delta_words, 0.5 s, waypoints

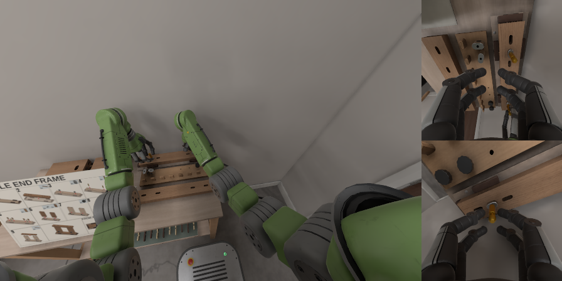R -96 641 512, 4 98 21, -98 0 21, 21, tips 19 -19 146, 18 18 147, -18 17 146, -18 -17 146. L -314 587 406, 21 98 1, -4 0 100, 19, tips 19 18 146, 18 -18 146, -18 -18 146, -18 18 146. Base. Camera 1584, 0 75 66, 100 0 0

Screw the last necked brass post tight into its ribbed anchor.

R left 17 down 1 near 6 ccw 65 open 1t500499500i500500500m500501500r500499500 L right 0i500500500m500500500r500500500 B500500500
